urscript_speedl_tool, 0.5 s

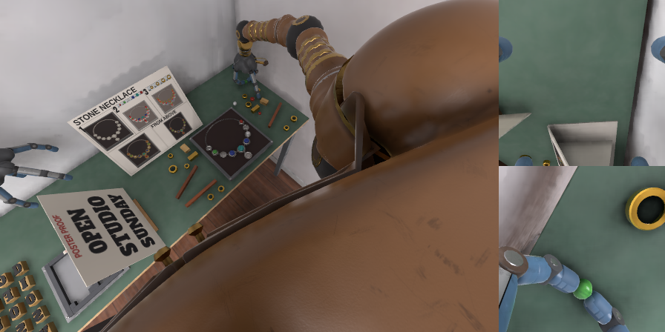R -19 810 891, 0 100 0, -85 0 -53, 15, tips 0 -18 162, 137 0 165, 0 17 162, -138 0 164. L -758 643 238, 15 98 14, -99 13 10, 190, tips 0 105 179, 105 0 179, 0 -105 179, -105 0 179. Base. Camera 811, 0 92 40, 100 0 0

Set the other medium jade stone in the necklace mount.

speedl(in_tool([0.051, 0.030, -0.115, 0.00, 0.00, 0.00]), a=5) # right
rq_move(254) # right
set_thumb([0.000, 0.007, -0.004]) # right
set_index([-0.017, 0.000, 0.010]) # right
set_middle([0.000, -0.011, -0.008]) # right
set_ring([0.012, 0.000, 0.007]) # right
speedl(in_tool([-0.001, -0.001, 0.000, 0.00, 0.00, 0.00]), a=5) # left
rq_move(7) # left
set_thumb([0.000, 0.000, 0.000]) # left
set_index([0.000, 0.000, 0.000]) # left
set_middle([0.000, 0.000, 0.000]) # left
set_ring([0.000, 0.000, 0.000]) # left
set_base([0.000, 0.000, 0.000])
